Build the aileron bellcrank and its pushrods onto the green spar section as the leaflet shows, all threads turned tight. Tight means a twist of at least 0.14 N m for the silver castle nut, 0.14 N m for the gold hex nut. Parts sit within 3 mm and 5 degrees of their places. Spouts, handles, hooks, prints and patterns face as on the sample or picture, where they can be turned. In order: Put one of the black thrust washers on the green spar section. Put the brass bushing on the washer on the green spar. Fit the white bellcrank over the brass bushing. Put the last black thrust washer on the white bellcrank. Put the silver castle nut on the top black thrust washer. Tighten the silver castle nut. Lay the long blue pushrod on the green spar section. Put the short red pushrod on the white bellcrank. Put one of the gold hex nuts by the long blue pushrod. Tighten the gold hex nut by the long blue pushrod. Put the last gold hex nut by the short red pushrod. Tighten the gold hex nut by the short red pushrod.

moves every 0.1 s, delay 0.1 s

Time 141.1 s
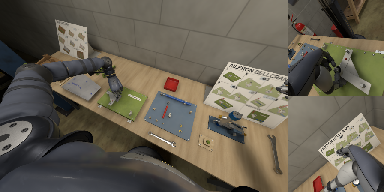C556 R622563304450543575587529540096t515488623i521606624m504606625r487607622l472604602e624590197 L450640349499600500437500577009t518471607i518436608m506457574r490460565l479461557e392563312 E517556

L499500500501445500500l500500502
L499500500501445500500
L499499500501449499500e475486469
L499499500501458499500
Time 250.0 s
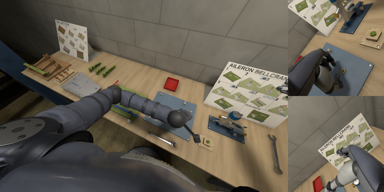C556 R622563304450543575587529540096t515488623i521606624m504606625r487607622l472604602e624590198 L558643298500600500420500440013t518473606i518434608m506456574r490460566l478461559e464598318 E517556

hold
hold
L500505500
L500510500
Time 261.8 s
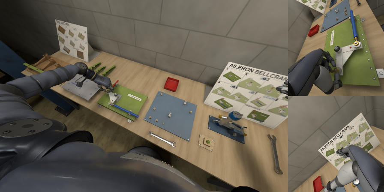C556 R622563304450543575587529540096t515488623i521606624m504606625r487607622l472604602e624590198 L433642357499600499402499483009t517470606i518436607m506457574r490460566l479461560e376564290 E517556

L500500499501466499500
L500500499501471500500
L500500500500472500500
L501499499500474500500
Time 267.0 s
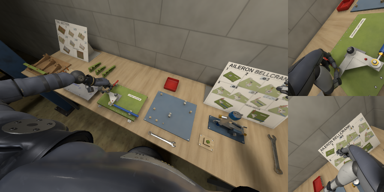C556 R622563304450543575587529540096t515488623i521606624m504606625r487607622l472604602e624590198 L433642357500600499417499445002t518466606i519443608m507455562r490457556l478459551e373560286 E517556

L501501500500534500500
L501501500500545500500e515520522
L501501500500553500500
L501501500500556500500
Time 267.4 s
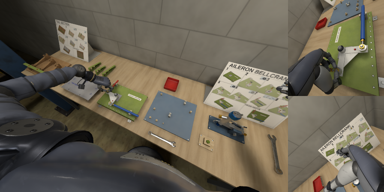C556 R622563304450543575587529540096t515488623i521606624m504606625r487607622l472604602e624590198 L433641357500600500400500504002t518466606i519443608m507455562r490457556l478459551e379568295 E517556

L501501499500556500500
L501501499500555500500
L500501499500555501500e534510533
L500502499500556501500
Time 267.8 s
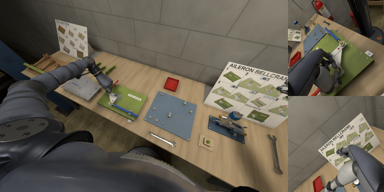C556 R622563304450543575587529540096t515488623i521606624m504606625r487607622l472604602e624590198 L434642357501600501434500575002t518466606i519443608m507455562r490457556l478459551e392575308 E517556

L500501499500551501500
L500501499500543502500
L500501500500529502500t500495498i500505498
L500501500500514501500t499500500i500501500
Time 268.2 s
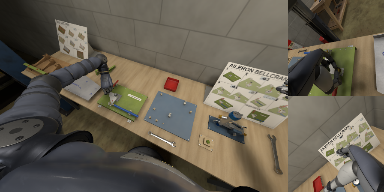C556 R622563304450543575587529540096t515488623i521606624m504606625r487607622l472604602e624590197 L434642356501600500490500600002t518466606i519443608m507455562r490457556l478459551e400576315 E517556

L499501500500504501500t500502500i500498500
Lt500503501i500497500
Lt500504500i500495500
Lt500504500i500495500m500500501
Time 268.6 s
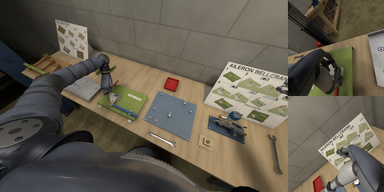C556 R622563304450543575587529540096t515488623i521606624m504606625r487607622l472604602e624590197 L434642356500600500494500600007t518469607i519440608m507455562r490457556l478459551e401577315 E517556

L500500500t500501499i499496500m500501505r500501502l500501501
Lm500501506r500502506l501502505
L500500500500492500500m500500506r500502504l500501504
L500500501500479500500m500500506r500502507l500501503e492497495
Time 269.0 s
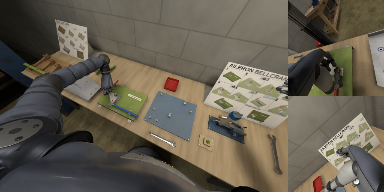C556 R622563304450543575587529540096t515488623i521606624m504606625r487607622l472604602e624590197 L434642356500600500489500599009t518470606i518436608m507456568r490459560l478460555e401577315 E517556

L499500501500465500500m500500505l501502503
L499500501500453500500m500501504r500501505
L499500501500447500500r500500502l501501503
L499499501500445499500r500500501
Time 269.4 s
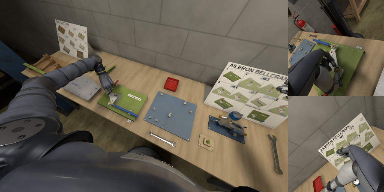C556 R622563304450543575587529540096t515488623i521606624m504606625r487607622l472604602e624590197 L434642357499600500432500573009t518470606i518436608m507457573r490460565l479462558e392576308 E517556

L499499501501445499500l500499501e466485468
L499499501501445500500m500500501l500499501
L499499500501445500500
L499500500501445499500
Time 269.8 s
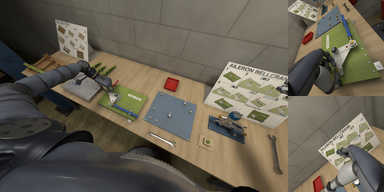C556 R622563304450543575587529540096t515488623i521606624m504606625r487607622l472604602e624590197 L433642357499600499400499501009t518470606i518436608m507457574r490460566l479461559e379568294 E517556

L499500500501451499500
L500499500501462499500
L500499500501470500500
L500500499500472500500
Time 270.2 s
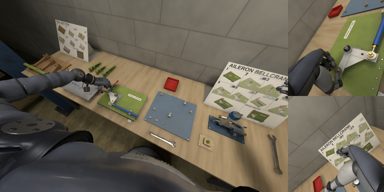C556 R622563304450543575587529540096t515488623i521606624m504606625r487607622l472604602e624590198 L433642358499600500417499444009t518470606i518436608m507457574r490460566l479461559e373560286 E517556

L500500499500473500500
L500500499500474499500
L500500499500475499500
L500500500500475500500
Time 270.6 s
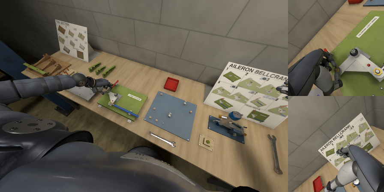C556 R622563304450543575587529540096t515488623i521606624m504606625r487607622l472604602e624590198 L433642357500600500445500417009t518470606i518436608m507457574r490460566l479461559e372557284 E517556

L500500500500473500500
L500500501500468500500
L499500500500463500500
L500499500501458500500
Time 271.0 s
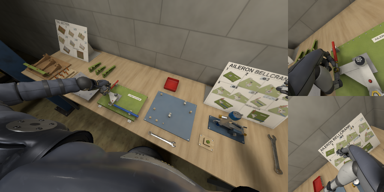C556 R622563304450543575587529540096t515488623i521606624m504606625r487607622l472604602e624590198 L433642357500600499488499401009t518470606i518436608m507457574r490460566l479461559e373561285 E517556

L500499500500452500500
L500500500500447500500
L500501500500445501500
L500501499499448501500e530537526
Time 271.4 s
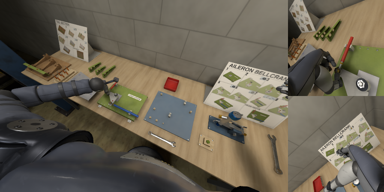C556 R622563304450543575587529540096t515488623i521606624m504606625r487607622l472604602e624590198 L432642357501600501559500419009t518470606i518436608m507457574r490460566l479461559e381575293 E517556

L501500498499456500500
L501500499499468501500
L500500499499484501500
hold
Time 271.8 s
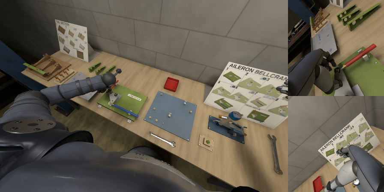C556 R622563304450543575587529540096t515488623i521606624m504606625r487607622l472604602e624590197 L433642356500600500589500455009t518470606i518436608m507457574r490460566l479461559e389584299 E517556

L500500499500499500500
Lt499495500i500505500
hold
Lt500496500i501505500
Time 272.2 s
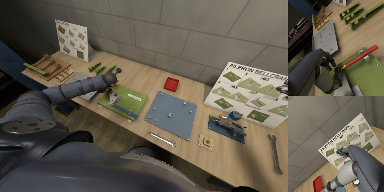C556 R622563304450543575587529540096t515488623i521606624m504606625r487607622l472604602e624590197 L433642356500600500590500456004t517467606i518439608m507457574r490460566l479461559e389584300 E517556

Li501505500
Lt501503500i501505500
Lt500502500i500501499
Lt500497498i500504497m500500498r500500499l500500499
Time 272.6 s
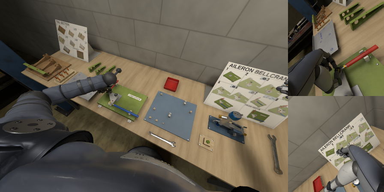C556 R622563304450543575587529540096t515488623i521606624m504606625r487607622l472604602e624590198 L433642356500600500590500456003t518468606i519443609m507457574r490460566l479461559e390584300 E517556

Lt501493497i501507495m500500497r500500497l501500497
Lt501492496i502508495m500500497
L500500500t501491496i502510495m500500497r500500497
Lm500500497r500500497l501500497
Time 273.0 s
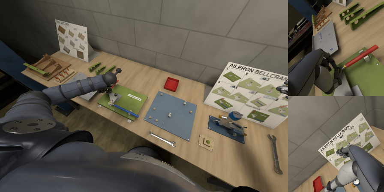C556 R622563304450543575587529540096t515488623i521606624m504606625r487607622l472604602e624590198 L433642356500600500590500456001t518466606i519442608m507457571r490460563l479461556e389584300 E517556

Lm500500497
Lm500500497r500500497
Lm500500497r500499497l500500498
hold
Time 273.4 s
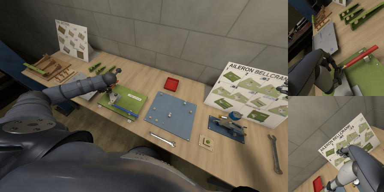C556 R622563304450543575587529540096t515488623i521606624m504606625r487607622l472604602e624590198 L433642356500600500590500456001t518466606i519443608m507457567r490460559l479461554e389584300 E517556

L500501500500506500500m500500497r500499498l500499498
L500501501500518500500
L500501501500532500500m500499497r499499498l500499499
L499501501500545500500
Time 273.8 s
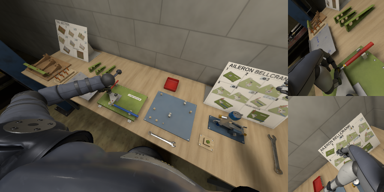C556 R622563304450543575587529540096t515488623i521606624m504606625r487607622l472604602e624590198 L432642357500600500576500435002t518466606i519443608m507456564r490459557l479460552e385580297 E517556

L500501501500552500500
L500501501500555500500m500499499r500498499l500499499
L501501501500553500500
L501501500500547500500
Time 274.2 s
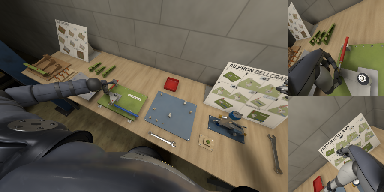C556 R622563304450543575587529540096t515488623i521606624m504606625r487607622l472604602e624590198 L433642357500600500508500400002t518466606i519443608m507455563r490457556l478459551e374564287 E517556

L501501500499542499500
L501501500499537499500
L501501499500531499500
L501501499501526500500
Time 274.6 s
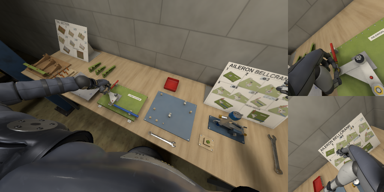C556 R622563304450543575587529540096t515488623i521606624m504606625r487607622l472604602e624590197 L433642357500600499454499411002t518466606i519442608m507455562r490457556l478459551e372558284 E517556

L501501499501525500500
L500501500500525500500
L501501500500526500500
L501501500500527500500
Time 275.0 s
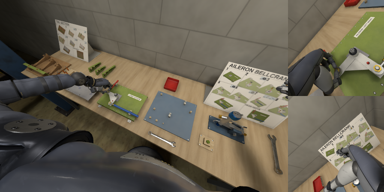C556 R622563304450543575587529540096t515488623i521606624m504606625r487607622l472604602e624590198 L433642357500600500425500434002t518466606i519443608m507455562r490457556l478459551e372559285 E517556

L501501500500528500500
L501501500500530500500
L501501500500540500500e512517518
L501501499500550500500
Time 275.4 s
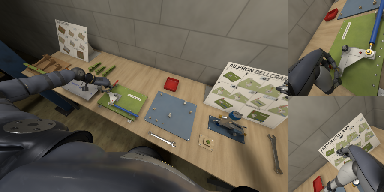C556 R622563304450543575587529540096t515488623i521606624m504606625r487607622l472604602e624590198 L433642358500600500403500476002t518466606i519443608m507455562r490457556l478459551e376564290 E517556

L501501499500555500500
L501501499500556500500
L501501499500556501500
L501501499500556501500e535512535
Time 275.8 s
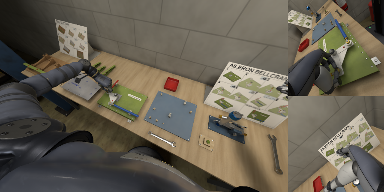C556 R622563304450543575587529540096t515488623i521606624m504606625r487607622l472604602e624590197 L434642357501600501416500554002t518466606i519443608m507455562r490457556l478459551e387574303 E517556

L500501499500556501500
L500501499500553501500
L499501499500546502500
L499501499500535502500t500494497i501507496
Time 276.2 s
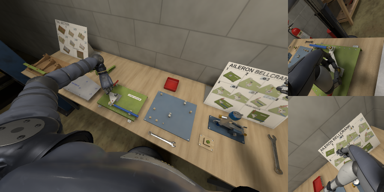C556 R622563304450543575587529540096t515488623i521606624m504606625r487607622l472604602e624590197 L434642356501600500476500597002t518466606i519443608m507455562r490457556l478459551e399577314 E517556

L499501500500520501500t500498499i500502499
Lt500501500i500499500
L499501500500501501500t500503501i500498500
Lt500504500i500496500
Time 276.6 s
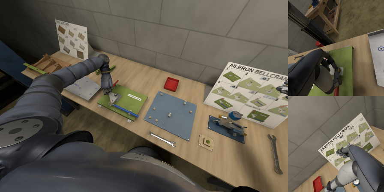C556 R622563304450543575587529540096t515488623i521606624m504606625r487607622l472604602e624590198 L434642356500600500494500600004t518467606i518441608m507455562r490457556l478459551e401577315 E517556

L500500501t500505500i500496500
Lt500502500i500495500m500500501r500500501l500500501
Lm500501505r500502504l500501503
L500500499500497500500i499498500m500502507r500501503
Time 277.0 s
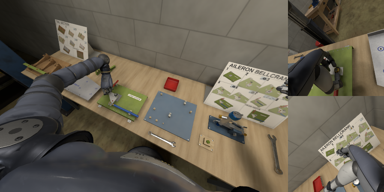C556 R622563304450543575587529540096t515488623i521606624m504606625r487607622l472604602e624590197 L434642357500600500494500600010t518471607i518436608m507455564r490458557l478459552e401577315 E517556

L500500500500484500500m500502508r500502506l501502506
L500500500500470500500t499499500m500500506r500500504l500500504e488497492
L499500501500458500500m500500505r500500504l500500502
L499500501500449500500r500500502l500500502
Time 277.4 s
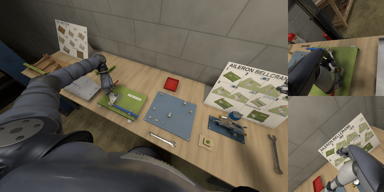C556 R622563304450543575587529540096t515488623i521606624m504606625r487607622l472604602e624590197 L434642357500600500455500589009t517470607i517436608m507457572r490459563l478460557e396576312 E517556

L499500501500445500500r500500502
L499499501501445500500
L499499501501445499500r500500502l501500501e466481467
L499499501501445499500r500501501l501500501
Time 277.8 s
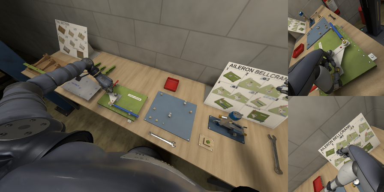C556 R622563304450543575587529540096t515488623i521606624m504606625r487607622l472604602e624590197 L434642357499600500404499529009t517470607i517435608m507457574r490459565l478461558e383572299 E517556

L498500500501445500500r500501501
L499500500501448500500
L499499500501457499500
L500499499501467499500
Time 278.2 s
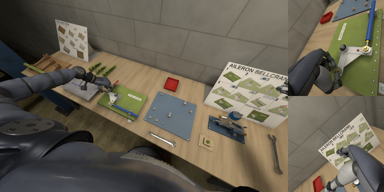C556 R622563304450543575587529540096t515488623i521606624m504606625r487607622l472604602e624590198 L433642358499600499410499456008t517470607i517435608m507457574r490460566l479461559e374562288 E517556

L500500499500472500500
L500500500500473500500
L500500500500474499500
L500500499500475499500
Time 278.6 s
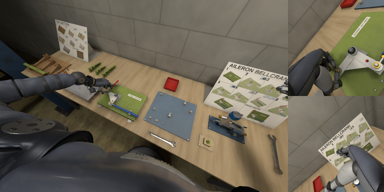C556 R622563304450543575587529540096t515488623i521606624m504606625r487607622l472604602e624590197 L433642357500600499434499425008t517470607i517435608m507457574r490460566l479461559e372558284 E517556

L500500499500475500500
L500500500500474500500
L499500500500470500500
L499500501500464500500
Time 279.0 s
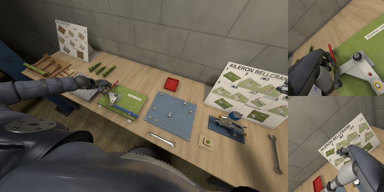C556 R622563304450543575587529540096t515488623i521606624m504606625r487607622l472604602e624590198 L433642357500600499468499405008t517470607i517435608m507457574r490460566l479461559e372558284 E517556

L500500501501459500500
L500499500501453501500
L499500499500447501500
L500500500500445500500
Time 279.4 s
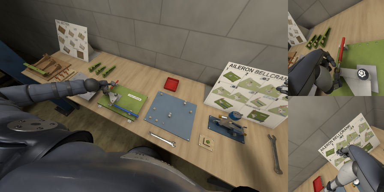C556 R622563304450543575587529540096t515488623i521606624m504606625r487607622l472604602e624590198 L432642357500600500535500406008t517470607i517435608m507457574r490460566l479461559e377569290 E517556

L501500500500446500500
L500501498499453501500e530532524
L501501498499463501500
L501500499499479500500
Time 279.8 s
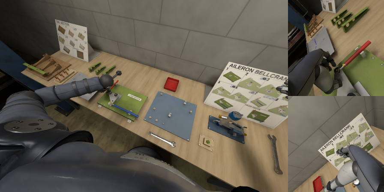C556 R622563304450543575587529540096t515488623i521606624m504606625r487607622l472604602e624590197 L432642356500600501587500450008t517470607i517435608m507457574r490460566l479461559e388583298 E517556

L500500499499493500500
hold
Lt500496500i500505500
Li501505500
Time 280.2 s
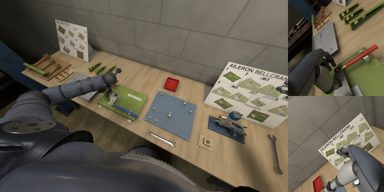C556 R622563304450543575587529540096t515488623i521606624m504606625r487607622l472604602e624590198 L433642356500600500590500456008t517469607i518436608m507457574r490460566l479461559e389584300 E517556

Li501506500
Li501506500
Lt500503500i500505500
Lt500501499i500502499
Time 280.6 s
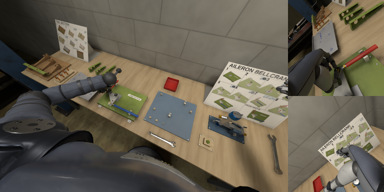C556 R622563304450543575587529540096t515488623i521606624m504606625r487607622l472604602e624590198 L432642356500600500590500456002t517467607i518442609m507457574r490460566l479461559e389584300 E517556

Lt501496497i501504496m500500498r500500498l500500499
Lt501492496i501507495m500500497r500500497l500500497
Lt501492496m500500497
Lt501491496i502510495m500500497r500500497
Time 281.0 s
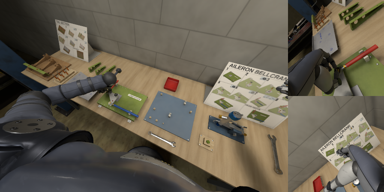C556 R622563304450543575587529540096t515488623i521606624m504606625r487607622l472604602e624590197 L432642356500600500590500455002t517467606i518443608m507457571r490460563l479461557e389584299 E517556

Lm500500497r500500497l501499498
Lm500500497l501499498
Lm500500497r500500497l501499498
L500501500500502500500m500500497l500500498
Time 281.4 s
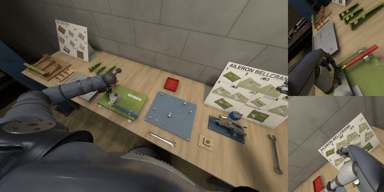C556 R622563304450543575587529540096t515488623i521606624m504606625r487607622l472604602e624590198 L433642356500600500590500455002t517466606i519443608m507457568r490460560l479460555e389584300 E517556

L500501500500514500500m500500497r500499497l500500498
L500501501500528500500
L500501501500541500500m500499498r500499498l500499498
L500501501500550500500
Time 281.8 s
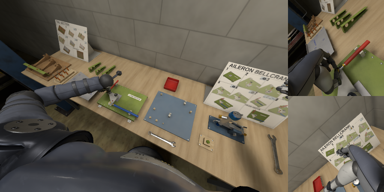C556 R622563304450543575587529540096t515488623i521606624m504606625r487607622l472604602e624590198 L432642357500600500567500426002t517466606i519443608m507457565r490459558l479460552e383578295 E517556

L500501501500555500500m500499498r499499499
L500501501500555500500
L500501500500549500500
L500501500500543499500r500499499l500499499
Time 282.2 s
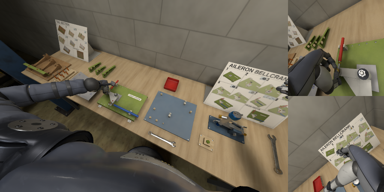C556 R622563304450543575587529540096t515488623i521606624m504606625r487607622l472604602e624590198 L433642357499600499496499400002t517466606i519443608m507456563r490458557l478459551e373563286 E517556

L500501500500538499500
L500501500500532499500
L500501500500528500500
L500501500501525500500
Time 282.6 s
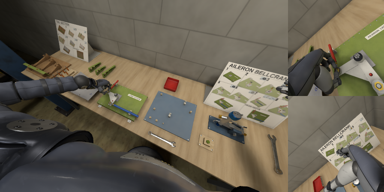C556 R622563304450543575587529540096t515488623i521606624m504606625r487607622l472604602e624590198 L433642357500600499449499414002t517466606i519443608m507456563r490458556l478458551e372558284 E517556

L500501500501525500500
L500501500500526500500
L500501501500527500500
L501501501500528500500
